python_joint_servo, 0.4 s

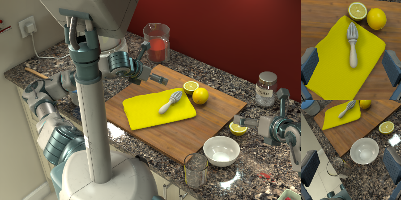R joints 61 39 -24 117 -86 78 15, 467 -84 280, 26 85 -46, 83 -45 -35, 96. L joints 51 74 -29 128 -122 81 52, 508 367 183, 73 3 -68, 10 -99 6, 96. Torso joints 348. Camera -338 -589 1126, 50 59 -63, 73 -68 -5
right.servo_j([1.064, 0.674, -0.417, 2.046, -1.493, 1.359, 0.264])
right.gripper.move(0.096)
left.servo_j([0.882, 1.286, -0.502, 2.227, -2.121, 1.409, 0.900])
left.gripper.move(0.096)
torso.move(0.348)

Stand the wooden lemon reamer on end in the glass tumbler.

right.servo_j([1.068, 0.674, -0.416, 2.046, -1.492, 1.361, 0.267])
left.servo_j([1.066, 1.270, -0.846, 2.209, -2.174, 1.416, 1.011])
torso.move(0.346)
